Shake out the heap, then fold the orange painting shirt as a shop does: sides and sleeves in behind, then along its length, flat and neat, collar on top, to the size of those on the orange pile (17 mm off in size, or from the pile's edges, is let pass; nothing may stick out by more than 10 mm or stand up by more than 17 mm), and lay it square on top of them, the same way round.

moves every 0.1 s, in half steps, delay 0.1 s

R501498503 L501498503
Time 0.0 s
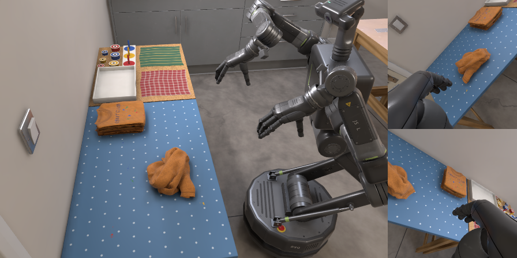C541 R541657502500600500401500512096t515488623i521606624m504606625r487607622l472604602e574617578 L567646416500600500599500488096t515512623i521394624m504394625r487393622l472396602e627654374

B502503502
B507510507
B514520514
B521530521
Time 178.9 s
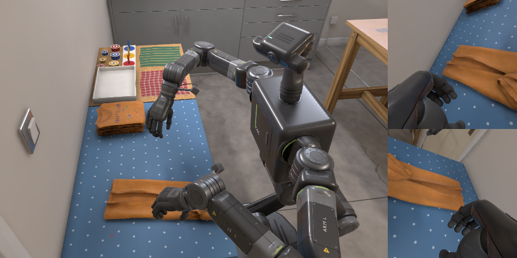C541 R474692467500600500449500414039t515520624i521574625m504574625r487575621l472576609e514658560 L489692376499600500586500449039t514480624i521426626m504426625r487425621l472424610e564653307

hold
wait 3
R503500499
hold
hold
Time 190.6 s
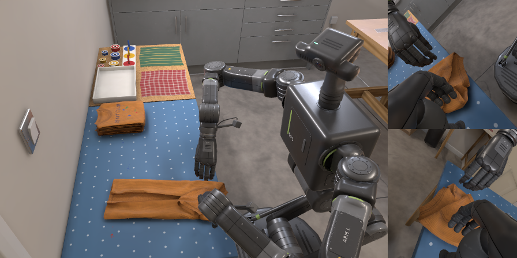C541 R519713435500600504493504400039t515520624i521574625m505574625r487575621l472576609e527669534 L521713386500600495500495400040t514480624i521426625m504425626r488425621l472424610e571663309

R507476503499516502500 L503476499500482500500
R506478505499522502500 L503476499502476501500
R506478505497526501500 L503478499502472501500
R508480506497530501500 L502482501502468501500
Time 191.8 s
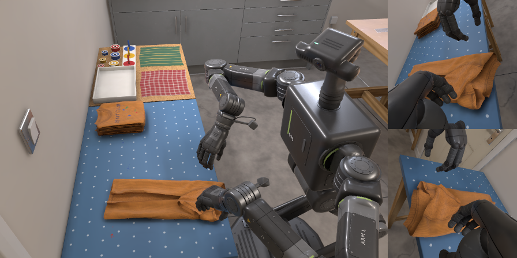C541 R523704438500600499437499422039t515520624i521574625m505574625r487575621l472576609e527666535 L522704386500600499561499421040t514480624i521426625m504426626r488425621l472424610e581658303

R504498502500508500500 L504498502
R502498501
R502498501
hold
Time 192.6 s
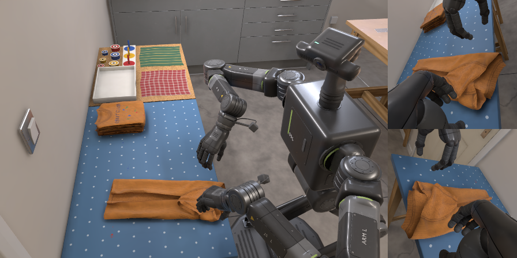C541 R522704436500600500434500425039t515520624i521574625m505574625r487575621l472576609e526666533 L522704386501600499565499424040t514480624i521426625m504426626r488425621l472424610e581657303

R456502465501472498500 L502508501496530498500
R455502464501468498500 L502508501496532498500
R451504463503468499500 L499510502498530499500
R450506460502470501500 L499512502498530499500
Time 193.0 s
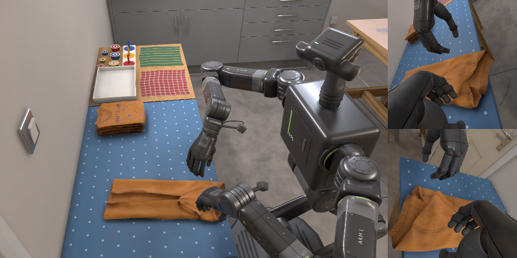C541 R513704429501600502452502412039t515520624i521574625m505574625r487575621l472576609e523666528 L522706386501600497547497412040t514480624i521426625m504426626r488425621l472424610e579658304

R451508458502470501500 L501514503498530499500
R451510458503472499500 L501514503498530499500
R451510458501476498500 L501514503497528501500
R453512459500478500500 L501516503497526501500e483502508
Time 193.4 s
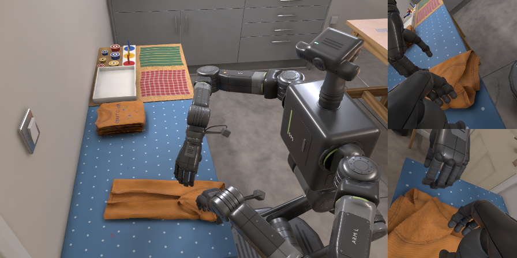C541 R502707420502600505472505404039t515520624i521574625m505574625r487575621l472576609e518666518 L521710386501600496527495404040t514480624i521426625m504426626r488425621l472424610e575661306

R457514463502480501500 L501518503498524499500
R459520464502482501500 L499516502500522500500
R462524468502486501500e491506452 L501516503500518500500
R467532472502488501500e494508454 L501518503500514500500
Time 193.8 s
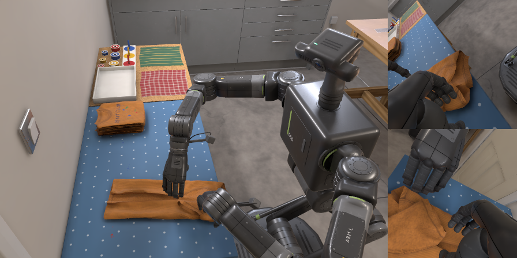C541 R492710411502600506487506401039t515520624i521574625m505574625r487575621l472576609e515668506 L521713386500600495508495401040t514480624i521426625m504426626r488425621l472424610e572662308

R471532476501490503500e496512459 L503518503500512500500
R477530479500492500500 L501514503500510500500
R484520486 L501510503
L501502503500502500500
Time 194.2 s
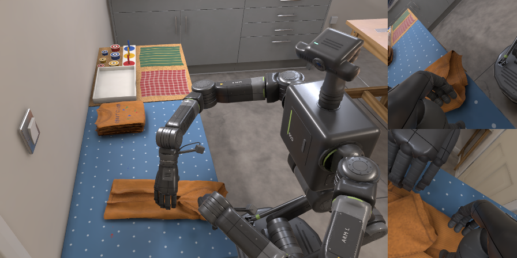C541 R485717405501600507495508400039t515520624i521574625m505574625r487575621l472576609e514670497 L521717386500600495499495400040t514480624i521426625m504426626r488425621l472424610e570664309

hold
hold
hold
hold
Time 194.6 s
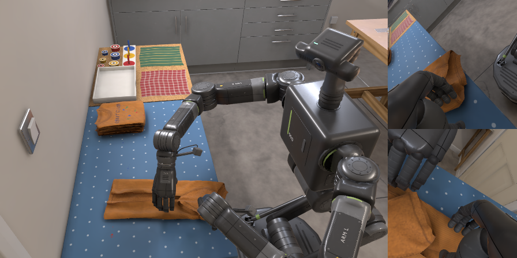C541 R484718405501600507495507400039t515520624i521574625m505574625r487575621l472576609e514671496 L521718386500600495498495400040t514480624i521426625m504426626r488425621l472424610e570664309

R502502501 L501502503
R502504501 L501504503
R501508503499500502500 L501506503
R501510503 L501508503
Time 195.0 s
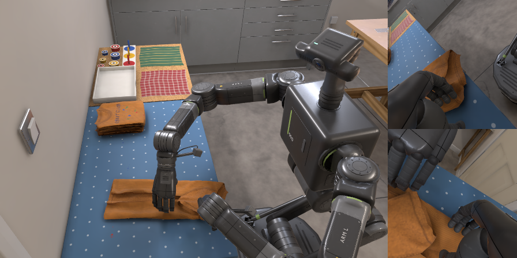C541 R484719404501600507495507400039t515520624i521574625m505574625r487575621l472576609e514671496 L521719386500600495498495400040t514480624i521426625m504426626r488425621l472424610e570664309

R501512503 L501510503
R501510503 L501510503
R502510501 L502510501
R502510501 L502510501
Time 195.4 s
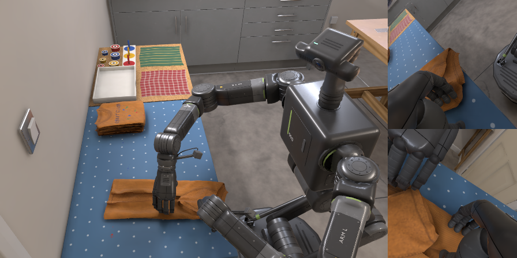C541 R484722405500600507495507400039t515520624i521574625m505574625r487575621l472576609e515673496 L521721386500600495498495400040t514480624i521426625m504426626r488425621l472424610e570665309

R502508501 L502508501
R501506503 L501506503
L501504503497500501500
Rm499501501 Lm501500499
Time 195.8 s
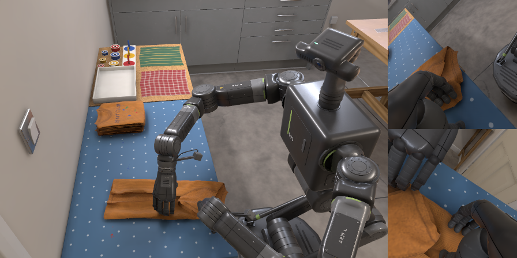C541 R484723404500600507495507400039t515520624i521574625m505573625r487575621l472576609e515674496 L521723386500600495498495400040t514480624i521426625m504426626r488425621l472424610e570666310

hold
hold
L504500502
Rm500502500 L508500501i499500500r500500501
L511500500
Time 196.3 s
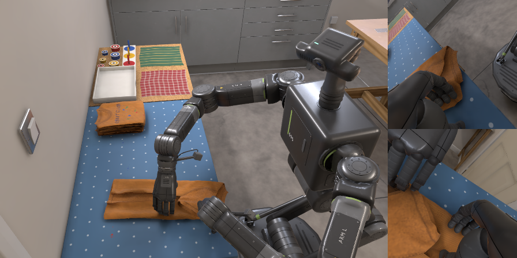C541 R484723404500600506495506400039t515520624i521574625m504573625r487575621l472576609e515674496 L521723386499600494498494400040t514480624i521426625m504426625r488425621l472424610e570666310

Rm500502501 L513500501m500499501
Ri500501501m500502501 L514500502501500498500
L515500500
L515500500i501500501
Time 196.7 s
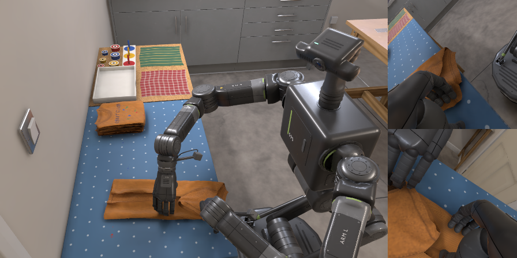C541 R484723404500600506495506400039t515520624i521574625m504574625r487575621l472576609e515674496 L523723387500600495498495400040t514480624i520426625m504426625r488425622l472424610e571666309

Rm500502501 L515500500
L517500501
Ri500502500 L517500501m499500501
Rm500502500 L514500502
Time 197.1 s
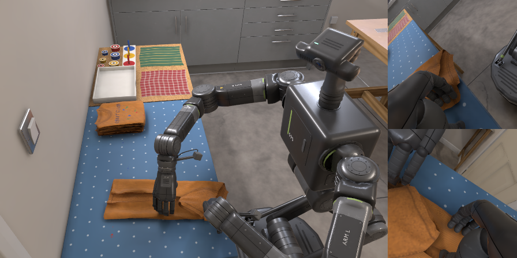C541 R484723404500600506495506400039t515520624i521573626m504574626r487575621l472576609e515674496 L525723386500600495498495400040t514480624i521426626m504426625r488425622l472424610e573666308

L513500501i500500499
L513500501
R501504503 L511500500m501499500
hold
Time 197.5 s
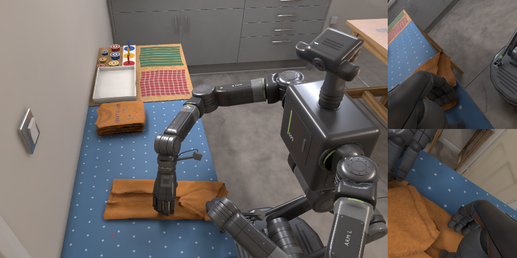C541 R484723404500600506495506400039t515520624i521574626m504574625r487575621l472576609e515674496 L528723386500600495499495400039t514480624i521426625m503426626r488425622l472424610e575666307

Ri500502500
L504500502m501499500
hold
R501500503m500502501 L504498502
R502488505 L502484501
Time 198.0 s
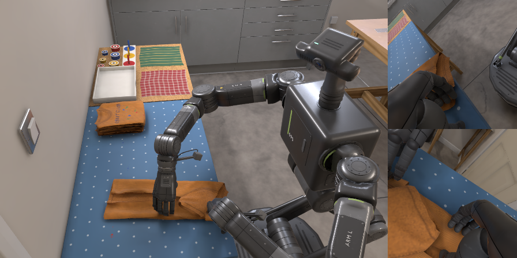C541 R484723404500600506495506400039t515520624i521574625m504574625r487575621l472576609e515674496 L529723386500600495498495400040t514480624i521426625m504426625r488425622l472424610e575666307

R506472507502502501500 L502468501
R509460509 L502458501
R511456509502500501500i500499500m500499499 L502458501
R516462514m500498499 L503464499e498480499
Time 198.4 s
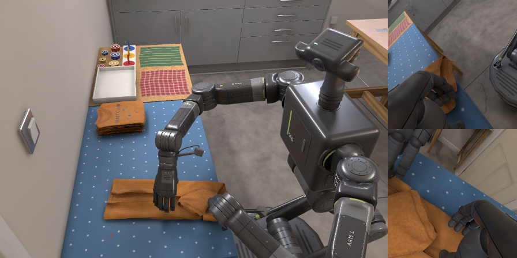C541 R485718406500600507494507400041t515520624i521576626m504576626r487575621l472576609e514672497 L529717386500600495498495400040t514480624i521426625m504425625r488425622l472424610e575664306

R519470517500504500500 L503470499500498500500
R523474521500508500500i500499500e501482531 L501474498500494500500
R528474526500510500500 L500476500502490501500
R534478531497514501500 L501476498502484501500
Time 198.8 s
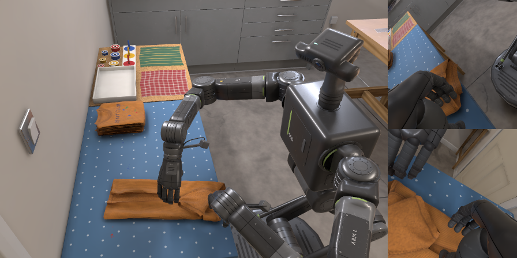C541 R488712408500600508491508401040t515520624i521575626m504574625r487575621l472576609e514668502 L529712385500600495500495400040t514480624i521426625m504425625r488425622l472424610e576661306

R539478535497520501500 L501476498500480500500
R544480539497524501500 L501478498502478501500
R547480543497528501500 L499482497502474501500
R552484545497530501500 L499484497502468501500
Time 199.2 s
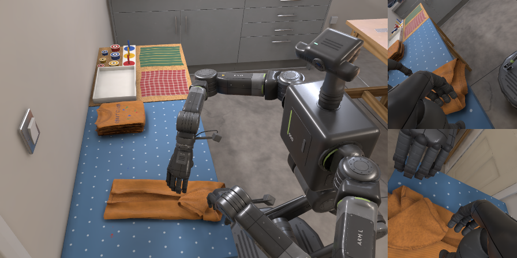C541 R497708417500600506475506403039t515520624i521574626m504574625r487575621l472576609e516666512 L529707385501600496516496401040t514480624i521426625m504425625r488425622l472424610e579659304

R555486549497532501500 L498486499502466501500
R557490549497534501500 L499488497502466501500
R559492550497536501500 L499490497502466501500
R557494549498534499500e520494539 L499494497502466501500
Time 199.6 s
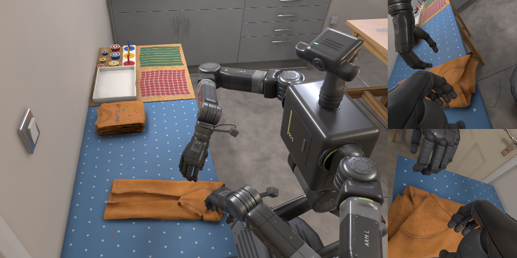C541 R509705427500600503453503412039t515520624i521574626m504574625r487575621l472576609e520665524 L528705384501600498540498408040t514480624i521426625m504425625r488425622l472424610e584658302

R552494545496532500500e519494535 L497496497502466501500
R547496541497530501500 L497496497502470501500
R541498536497526501500 L498496499501474503500
R525498522498516499500 L500498500501484503500
